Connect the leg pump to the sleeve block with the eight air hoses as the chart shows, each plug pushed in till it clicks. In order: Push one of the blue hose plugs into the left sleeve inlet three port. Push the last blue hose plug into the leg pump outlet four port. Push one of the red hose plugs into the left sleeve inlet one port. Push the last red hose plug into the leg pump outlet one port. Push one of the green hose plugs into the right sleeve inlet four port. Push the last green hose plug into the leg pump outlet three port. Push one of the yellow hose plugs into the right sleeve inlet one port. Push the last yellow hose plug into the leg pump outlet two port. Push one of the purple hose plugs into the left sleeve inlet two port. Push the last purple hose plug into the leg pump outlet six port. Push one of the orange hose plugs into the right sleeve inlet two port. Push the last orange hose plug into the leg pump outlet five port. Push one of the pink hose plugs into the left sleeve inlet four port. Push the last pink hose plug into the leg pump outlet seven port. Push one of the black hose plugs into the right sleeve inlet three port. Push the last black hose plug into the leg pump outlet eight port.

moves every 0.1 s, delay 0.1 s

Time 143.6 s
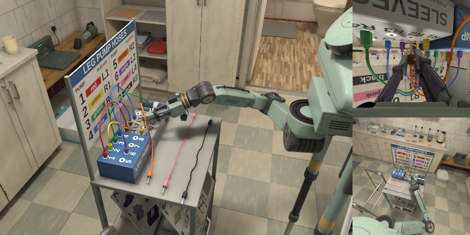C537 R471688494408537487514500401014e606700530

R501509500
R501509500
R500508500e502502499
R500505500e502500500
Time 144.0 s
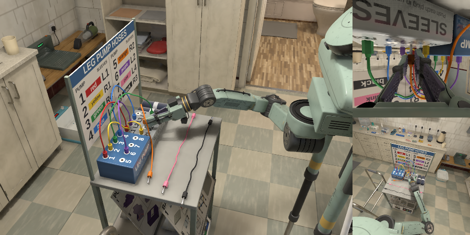C537 R471692495408537488514501401014e607702529

R500503500
hold
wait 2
R500501500500500499510
R500501500500500499508
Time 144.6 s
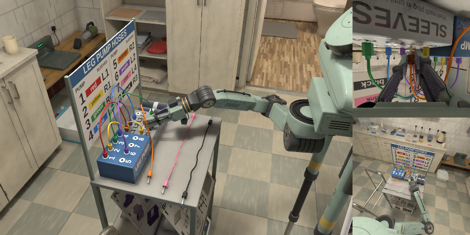C537 R471692495408537488514501401014e608703529

hold
hold
hold
R499499500501500498500
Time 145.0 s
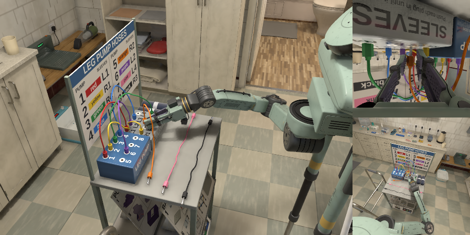C537 R471693494408537488514501401022e608702529

R499498500501500496500
R500498500501500492500
R500498500501501488500
R499497500502501485500
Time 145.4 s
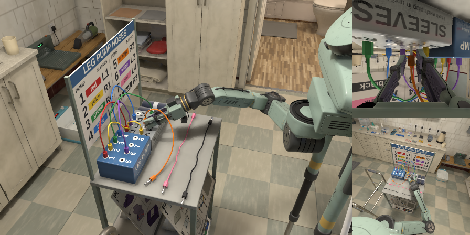C537 R471692494411543488514501401022e605698530

R499496499502500483500
R499496500503500482500e475456504
R498496500503500482500e474459501
R498497500502500482500e473462498
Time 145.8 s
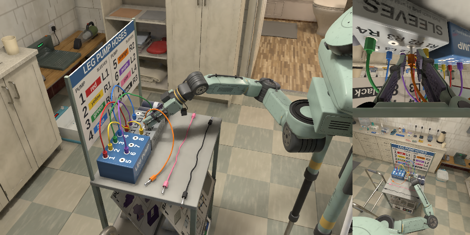C537 R471691494424564490513501401022e596681533

R498497500502500482500
R497497500503500482500
R497498499503500483500
R497498499503500483500
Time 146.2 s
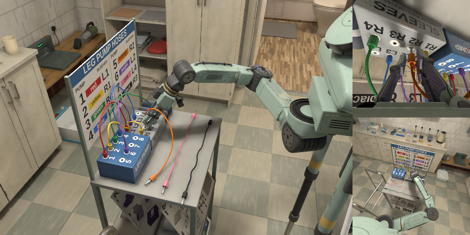C537 R470689494444582492514500401022e584666531

R497498500502501483500
R497499500502501484500e474479486
R498499500502500487500
R499499500502500491500
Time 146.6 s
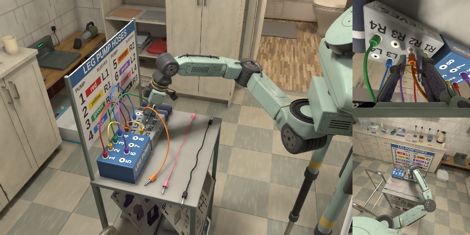C537 R468689494466594495513500401022e571656526

R499499500501500494500
hold
hold
hold
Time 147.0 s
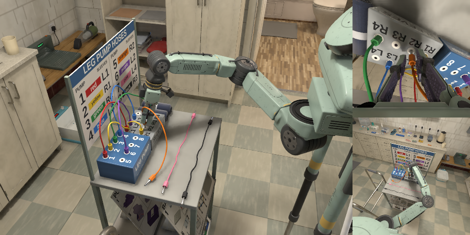C537 R468688494476597496514500401022e566653523

R500500500501500500478
hold
R500500500500500500500
hold
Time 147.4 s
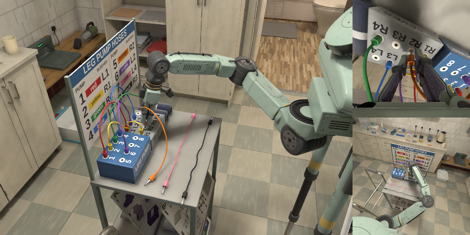C537 R468688494476597497514501401015e566653523

R500500500
hold
hold
hold
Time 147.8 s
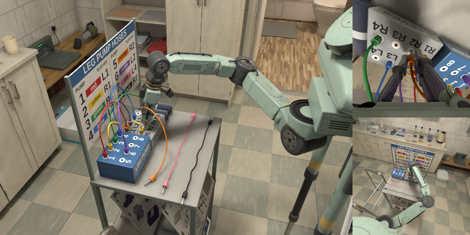C537 R468688494476597497514500401014e566653523

R500503500
R500505500
R500509500
R500514500
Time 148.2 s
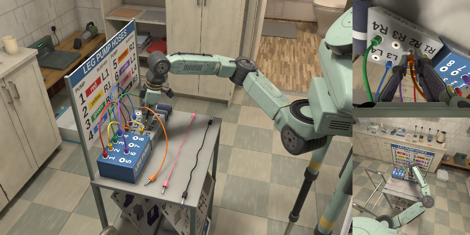C537 R468688494475597497514501401014e566653523

R499517500
R499521500
R498517500
R498519500e498504500
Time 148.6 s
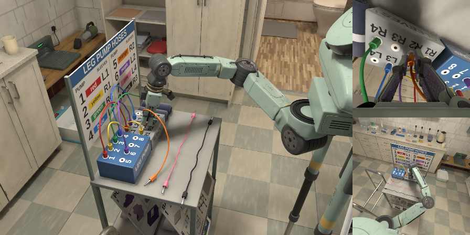C537 R468691494474597497513501401014e567655524

hold
hold
hold
hold
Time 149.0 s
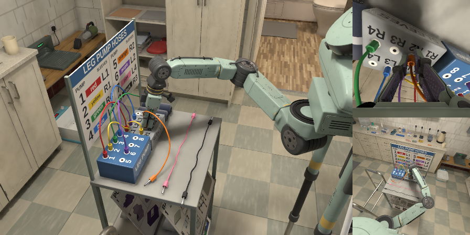C537 R468694494475597497514500401014e567655524

hold
R498506499
R499504499
R499503500
R500502500500500500500
R500505500
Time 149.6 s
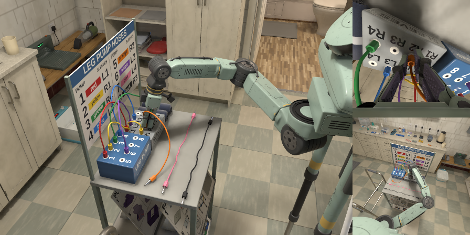C537 R468694494475597497514500401014e567655524

R500509499
R500512500
R499513500
hold
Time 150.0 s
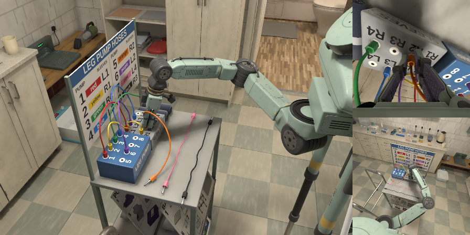C537 R469694494474596497513501401014e568656524

hold
hold
R499507500
R499502500500500498510
R500501500500500498508
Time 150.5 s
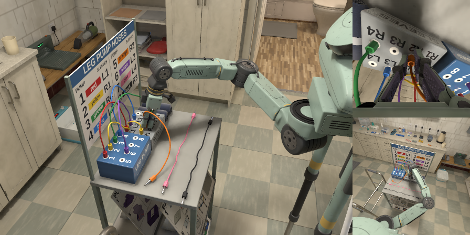C537 R469694494474596497513501401014e568656524

hold
R500499499
R500499499
R503497500
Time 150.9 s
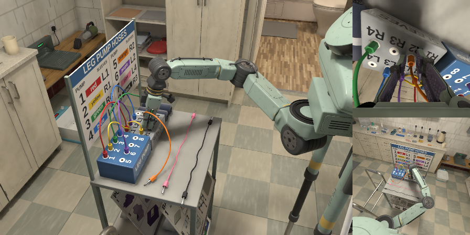C537 R468694494475597497513500401022e567656524

R506495501
R511491502500501500500
R514489502499503500500e512493504
R516487500498506499500e512490503
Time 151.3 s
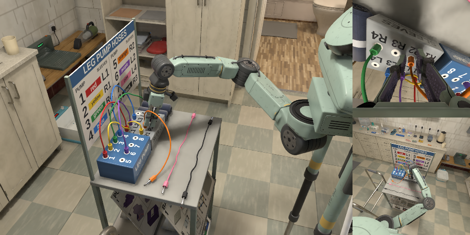C537 R471692494475597497513501401022e569655525

R516487498496509498500
R514489496495513497500
R512491496494515496500
R511491496493516496500
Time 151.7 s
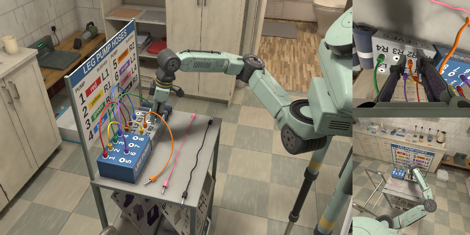C537 R479686493477597495496494400022e574652526

R510491495493517496500
R511491495493517496500e506492500
R510491494493516497500e508493501
R510492493493517497500e506495501
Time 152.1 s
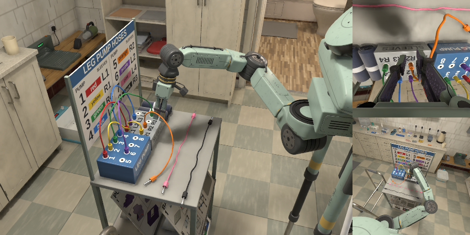C537 R483682491481598490470485406022e576650526

R508495492493517496500e503496500
R505497488493517496500e501496499
R502500485493516497500e499497499
R500502482493516497500
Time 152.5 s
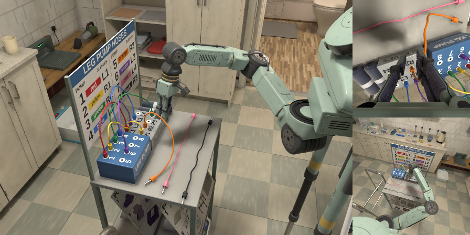C537 R486680488482597486449478417022e578647526

R498504480493516496500
R497505478493517496500
R497505479493517497500
R497505479493516497500
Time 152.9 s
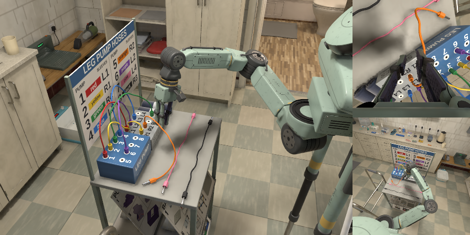C537 R485681478483596479427473437022e576647526

R497505478493516497500e496497497
R497505478493516497500e497496497
R498504479493517497500e497498498
R498505479493517497500e496498498
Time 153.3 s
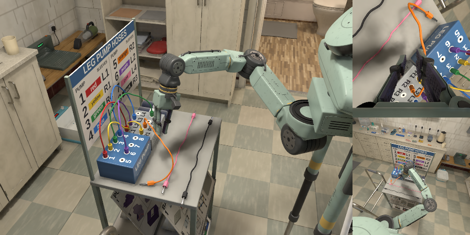C537 R484684468481595474412472461022e574646524

R497505478493517497500e496498498
R497505478493517497500e496498498
R498505478493516497500e497497498
R498505478493516497500
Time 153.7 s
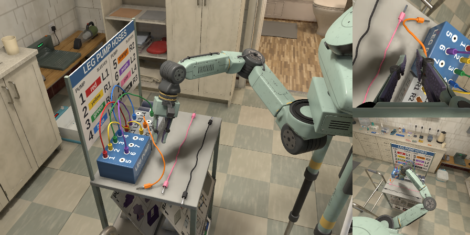C537 R482686459478593470404474488022e572645524

R498505478493517496500
R498504478493517497500
R498504478493516497500
R498505478493516497500e496493495
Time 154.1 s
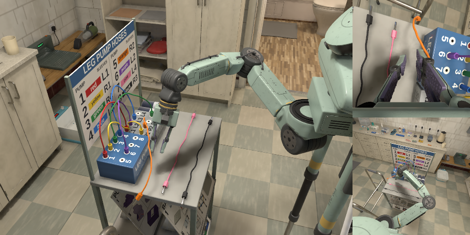C537 R481688449475591466403479515022e570643522

R498505478493517497500e497491495
R497506479493517497500e497492495
R497509481493516497500e496493495
R496513486493515497500
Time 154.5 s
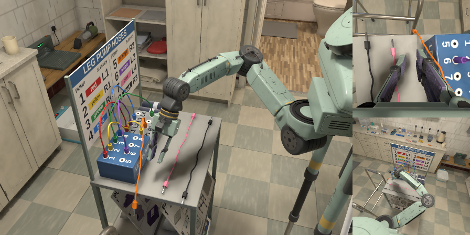C537 R480691440470588464410486540022e568640520

R495517492494515497500
R494520497495513498500
R494520499496510498500e500491496
R496516500497507499500e502481492
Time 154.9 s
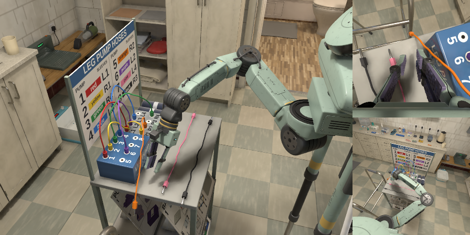C537 R478699436466586463420494559022e566639519

R498509501498505500500e503479491
R499504501e503487495
R499501501e501495498
Re500500500
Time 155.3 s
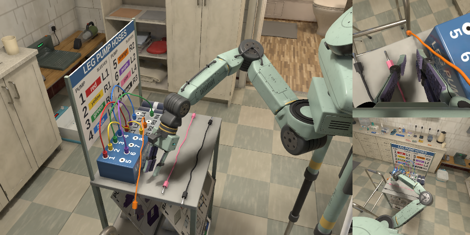C537 R477702437464586463423496564022e567632516

hold
R500499500
R500497500
R500494501
R501489501
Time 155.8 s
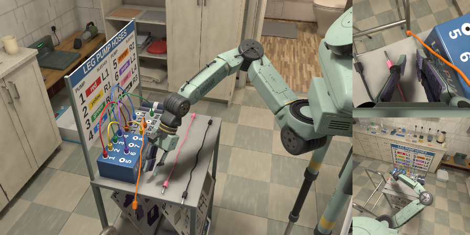C537 R477702437464586463423496564022e567632516

R501484501e503501502
R501480500e502505504
R501479501e502502502
R500480500e502497499
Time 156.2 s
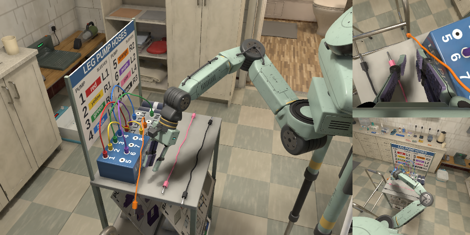C537 R477695437464586463423496564022e569633517

R499483499e501496498
R499489498e499497498
R499494499500500499500e498498498
Re499499499
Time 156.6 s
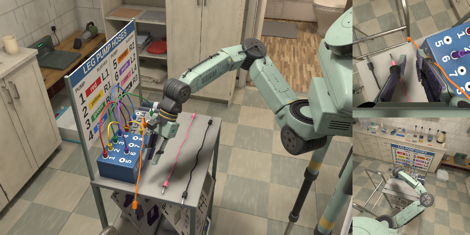C537 R477688437464586463423496564022e569631516

hold
hold
R498501497501499499506
R497502494503497498500e487505496
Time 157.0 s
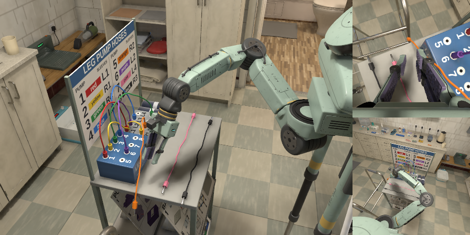C537 R477687437465586463423496564022e569631516

R494503489505496497500e478509492
R492505485507494495500e470505484
R489506482510492494500e463504477
R488507479511492493500e459507472
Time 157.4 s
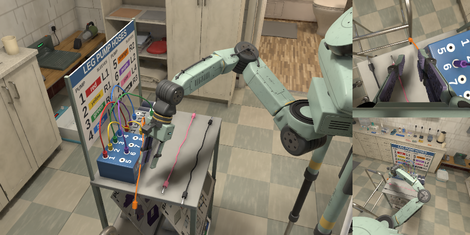C537 R474689433472590467419496559028e560633512

R488508478512492493500e460505467
R487508478512491493500e461506463
R487508478511491493500e463510462
R488511480511492493500e469509463
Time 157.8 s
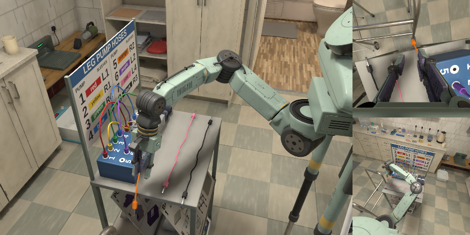C537 R469692423486597480411497546028e542636498

R489513483510493494500
R490516486509493495500
R490520490507494496500
R490522493506495497500
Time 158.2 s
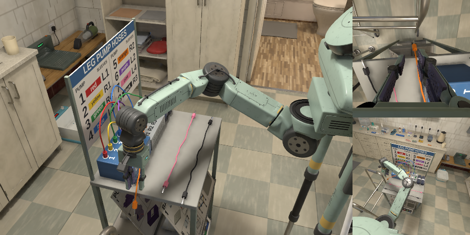C537 R464697416498600494407500535028e529640482

R492520495506496497500
R493517496505497498500
R495512498503498499500
R497509499502498499500
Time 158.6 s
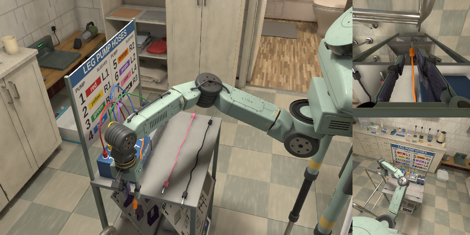C537 R460706413503600503405502530028e524645473

R498504499
hold
hold
hold
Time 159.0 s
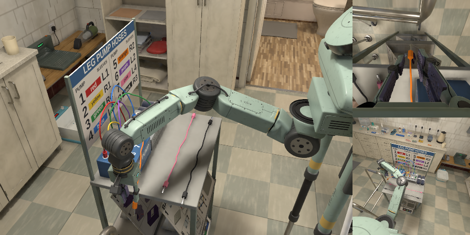C537 R459708413504600504404503528028e523646471

R501504501501500500500
R502508501501500500496
R502512502502500499500e499501498
R502514503503500499500
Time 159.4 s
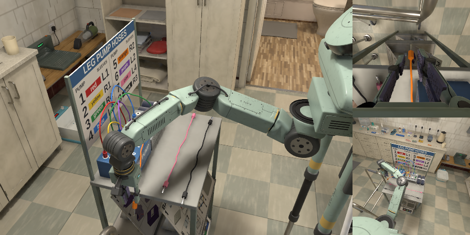C537 R459711413504600506404503528024e522647472

R502513502
R502512502
R501511502
R501510502
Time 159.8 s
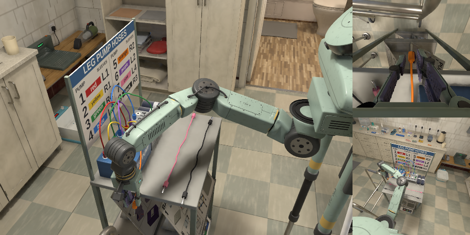C537 R460716414505600508404503528024e522648472

R500508501
R500505501
hold
R500501500
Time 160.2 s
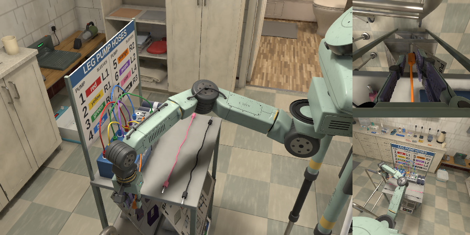C537 R460719415505600508404503528024e522650472

R500500500500500500488
R500500500
hold
hold
hold
